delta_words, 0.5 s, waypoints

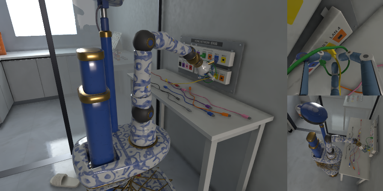R 420 329 1066, 69 65 31, -49 74 -46, 20, tips 0 -19 133, 15 9 132, -15 8 132. Base. Camera 443, 0 39 92, 100 1 0

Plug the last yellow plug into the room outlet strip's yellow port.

R left 108 up 4 near 18 cw 17 tipleft 9 open 3t500500500i502501501m498502501 B500500500
